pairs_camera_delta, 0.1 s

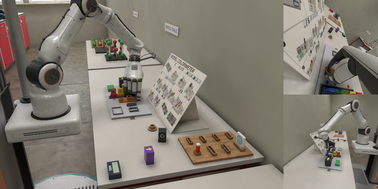R -23 6 1375, 0 92 40, -4 39 -92, 8, tips 16 46 177, 26 86 178, 9 64 99, -14 58 88, -30 58 80. Base. Camera 592, -1 -92 -40

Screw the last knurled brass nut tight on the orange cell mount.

position x=+1 y=+0 z=+0 rotation rx=+0.0 ry=+0.0 rz=+0.0 grip=-8 thumb thumb_x=+7 thumb_y=+5 thumb_z=-1 index index_x=-3 index_y=-3 index_z=-1 middle middle_x=+0 middle_y=+0 middle_z=-1 ring ring_x=+0 ring_y=+0 ring_z=+1 little little_x=+1 little_y=+0 little_z=+0 | base forward=+0 left=+0 turn_left=+0.0
